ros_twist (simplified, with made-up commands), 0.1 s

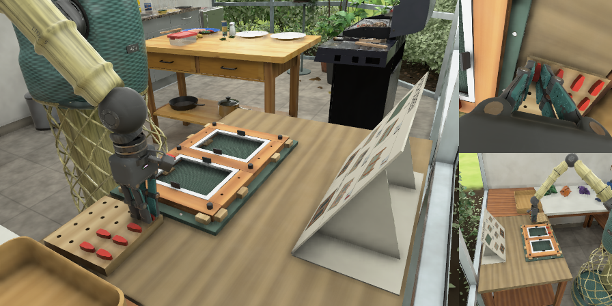R 688 -530 43, -1 0 -100, 1 -100 0, 14. Base. Camera 1162 -937 493, -46 75 -48, 87 49 -5

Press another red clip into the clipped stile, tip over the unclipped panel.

twist: {linear: {x: 0.000, y: 0.000, z: 0.000}, angular: {x: 0.00, y: 0.00, z: 0.00}}
gripper: {position: 0.000}
cmd_vel: {linear: {x: 0.000, y: 0.000}, angular: {z: 0.00}}
